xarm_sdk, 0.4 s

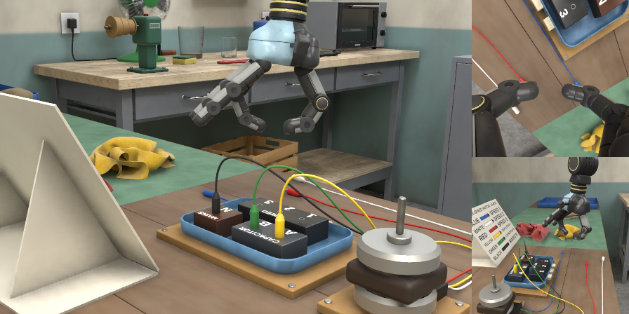R 708 -185 130, 13 5 -99, 95 -28 11, 30, tips 0 -28 158, 30 124 157, 0 25 160, -30 124 157. Base. Camera 1174 658 333, -41 -88 -25, -91 42 1
arm.set_servo_cartesian([707.6, -184.8, 130.1, 173.4, -5.2, 74.2])
arm.set_gripper_position(166)
arm.move_thumb(0.0, -27.7, 157.7)
arm.move_index(30.3, 124.5, 157.1)
arm.move_middle(0.0, 25.4, 160.1)
arm.move_ring(-30.3, 124.4, 156.9)
base.move(0.0, 0.0, 0.0)

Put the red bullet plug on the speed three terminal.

arm.set_servo_cartesian([674.8, -201.9, 105.1, 173.5, 10.5, 74.6])
arm.move_thumb(0.0, -27.6, 157.7)
arm.move_index(30.3, 124.7, 156.9)
arm.move_middle(0.0, 25.5, 160.0)
arm.move_ring(-30.3, 124.3, 156.8)
base.move(0.0, 0.1, 0.0)
